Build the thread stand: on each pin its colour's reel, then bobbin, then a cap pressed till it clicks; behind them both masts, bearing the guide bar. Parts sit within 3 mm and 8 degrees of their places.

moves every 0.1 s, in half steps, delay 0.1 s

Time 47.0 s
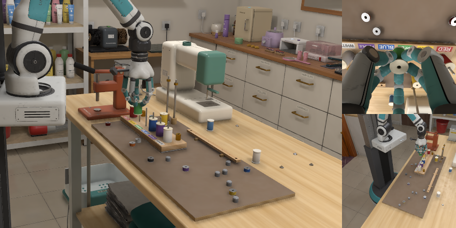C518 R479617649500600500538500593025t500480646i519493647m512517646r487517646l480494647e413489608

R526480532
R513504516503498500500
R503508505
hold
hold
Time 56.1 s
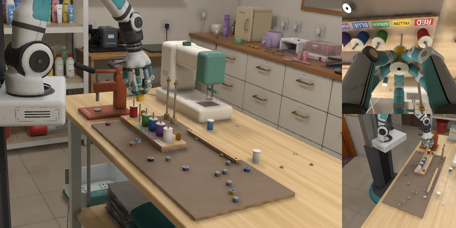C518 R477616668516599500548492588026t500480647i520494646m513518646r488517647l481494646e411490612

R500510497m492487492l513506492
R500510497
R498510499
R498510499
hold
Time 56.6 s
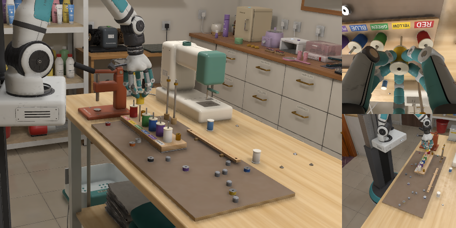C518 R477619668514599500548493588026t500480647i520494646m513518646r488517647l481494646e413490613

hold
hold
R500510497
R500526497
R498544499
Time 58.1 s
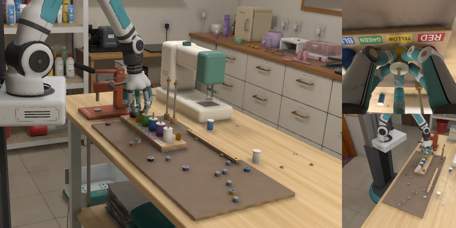C518 R477636668514599500547493588026t500480647i520494646m513518646r488517647l481494646e422495622

Rt500499500i501500500m500501500r500501500l499500500
hold
Rt500499500m500501500r500501500
R498496499i501500500m501500500r499500500l499500500
R498484499t500497500i503499500m502502500r498502500l497499500
R496466499t500493499i507498499m504505499r495505499l493498499
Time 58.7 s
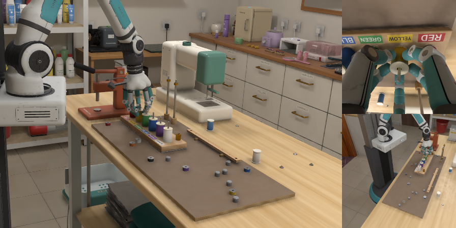C518 R477635668514599500547493588031t500477647i522493647m515520647r487519647l479493646e421494621

R483444499500498503500t500494500i505498500m504505500r496504499l494498500
R467438499m502503500
R439470501501498506500t500499500m500500501r499501500
R414510504499496510500m499499500
R404536506498496512500
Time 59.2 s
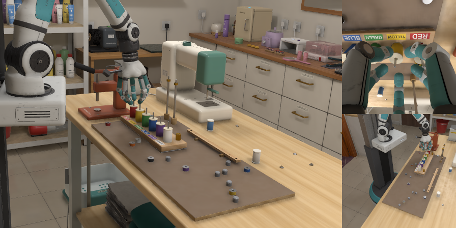C518 R467626668511599501546494589042t500471647i527491647m517524647r483523646l473491646e412490615

R408548504499496510500
R426560501499496510500
R448564501499496510500
R472554500501498508500
R488538498502498507500
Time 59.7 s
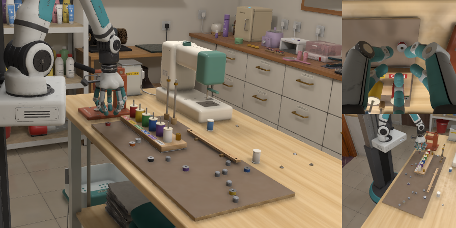C518 R447640670502600500543499590041t500471647i527491647m517523646r483523646l473491646e414493624

R498520496
hold
R498498499500500500500
hold
hold
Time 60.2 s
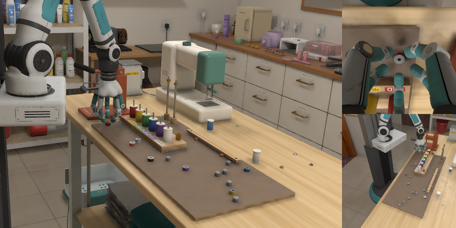C518 R447644670500600500542500591041t500471647i527491647m517523646r483523646l473491646e416494626

R501506498t500502500i498501500m499499500r501499500l501500500
R501514498t500505500i495502500m497496500r503496500l504501500
R500518500
R498518499t500505500i495502500m497496500r503496500l504501500
R498512499t500505500i495501500m497496500r503496500l504501500
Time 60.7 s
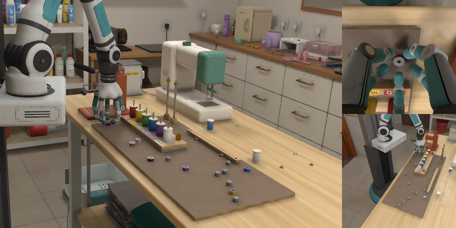C518 R447647670500600500542500591033t500476647i523493647m515520647r485520647l476492646e418496629

R500506497t500505500i495501500m497496500r503496500l504501500
R500502497t500505500i495502500m497496500r503496500l504501500
Rt500505500i494502500m497496500r503496500l504502500
Rt500505500i494502500m497496500r503496500l504502500
R500498500t500505500i494502499m497496500r503496500l505502500
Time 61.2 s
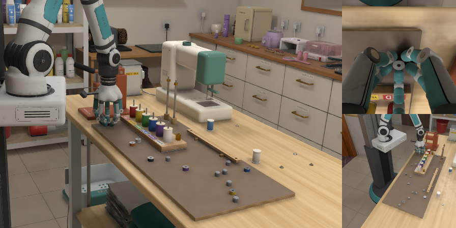C518 R447649670500600500542500591020t500483647i517494648m511515647r489515647l481494647e419497630

R501488498t500500499i493502499m499499500r501499500l505501500
R501472498t500500499i498501499l505501500
R501446498t500505498i495502497m497495497r504495497l503501498
R507426501t500509497i490503494m493490494r508490494l509503495
R522418508t500513494i484505490m490486490r511485490l514504491
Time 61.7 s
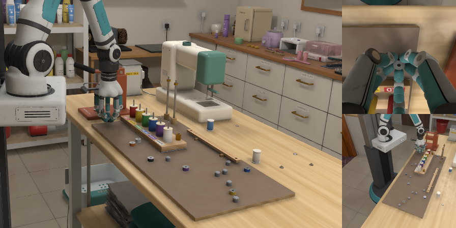C518 R447641670500600500542500591017t500484647i514496647m510514647r490514648l484495647e413492622

R538422516i483505490m490485490r511485490l515505491
R558438525t500512493r510485490
R571456530m491486491
R574470530i485506491r509485490l515504491
R566478527
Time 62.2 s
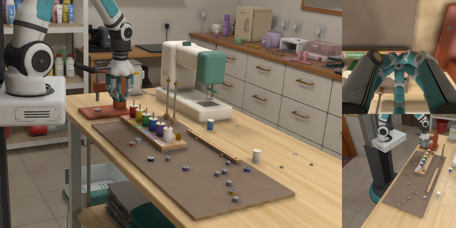C518 R461624676500600500542500591015t500485647i513495647m509513647r491514647l485496647e415492619

R547490518
R525500511
R509502502
Ri486507491m491487491r508484490
hold
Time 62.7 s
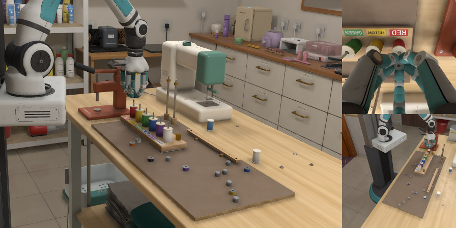C518 R471623680500600500542500591015t500485647i513495647m509513647r491514647l485496646e419494622

R498498499
hold
hold
R498500499
R497504497501500498500
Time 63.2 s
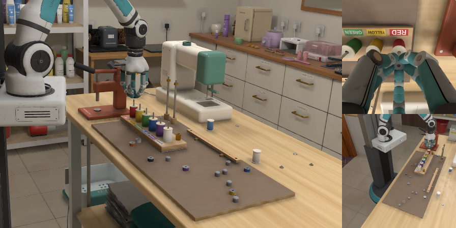C518 R471623680500600500542500591015t500485647i513496647m509513647r490513647l485495646e419494622

R497508497
R497508497501500498500
R498508499
R500510497
R500510497
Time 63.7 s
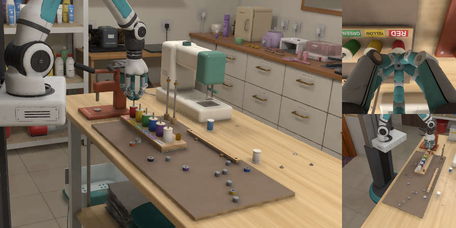C518 R470626680501600501542499591015t500485647i513496647m509513647r490513647l485495646e419494623

R498510499
R498508499
R500508497
R500510497
R498510499
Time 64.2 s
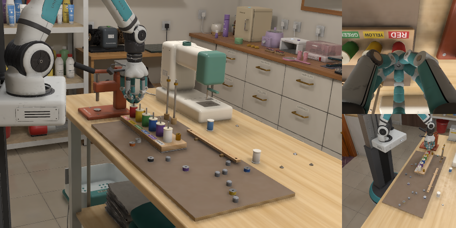C518 R470629680501600501542499591015t500485647i513496647m509513647r490513647l485495646e421495625

R498508499
R498508499t500512494i486507491m492487492l515505490
R498508499
hold
hold
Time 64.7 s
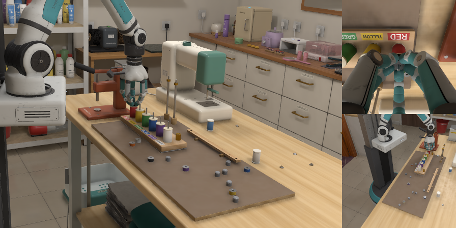C518 R470631680501600501542499591015t500485647i513496647m509513647r490513647l485495646e422496626

Rt500509496i489505494m494490494r506488493l512504494
R500498497500498500500t500503499i496502498m498496498r502496498l504501498
Rt500499500i501500500m500501500r500501500l499500500
hold
Rt500499499m500500499r500500499
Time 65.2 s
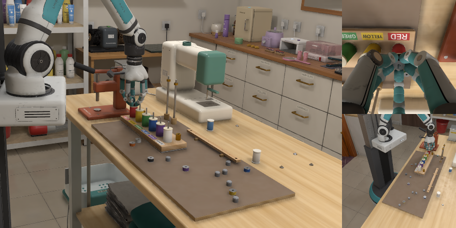C518 R470631680501600501541499591018t500484647i515495647m510514647r489515648l483495646e422496626

Ri501500499m501500499r499500499l499500499
Rt500497499i503499499m502502499r498502499l497499499
R498496499t500493500i508497500m504505500r496505500l493498500
R498484499t500492500i508497500m504506500r496506500l492497501
R500470500t500495500i506498500m503504500r498503500l495498501
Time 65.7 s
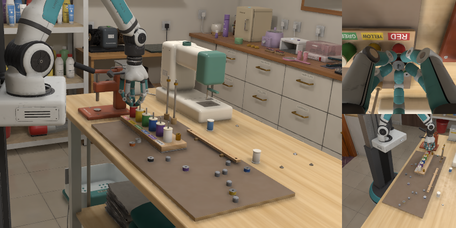C518 R470630680501600501541499591029t500477647i520493647m513518646r486519647l478493646e421496625

R509456508500496500500l499499500
R522454521500492500500i501500500l501500500
R537486536498490499500
R548530548498490499500
R551558551498488499500
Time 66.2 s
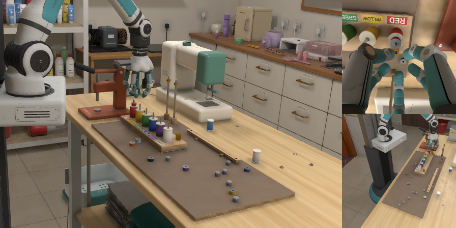C518 R478626688501600500535500594033t500476647i523493646m514520646r486520647l477492646e425498629

R548562548500488497500
R539562538501490498500m500499500
R529560527501490498500
R515548513501492498500
R505530504
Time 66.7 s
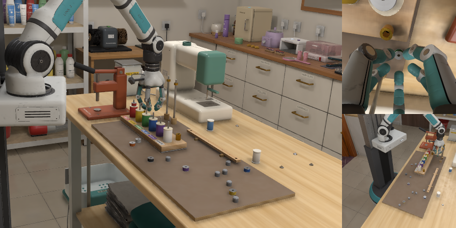C518 R488642697502600499526500597032t500476647i523493646m514519646r486520647l477492646e436511641

R500512500501498498500
hold
R497498497
hold
R500500497
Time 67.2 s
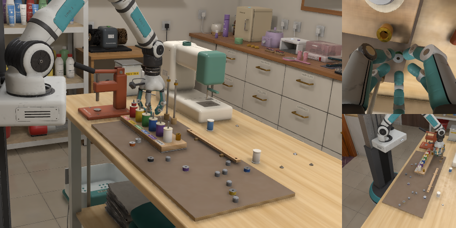C518 R488644698502600500525500597032t500476647i523493646m514519646r486520647l477492646e437511642

R500504497
R500510497
R498516499
R498518499
R498514496
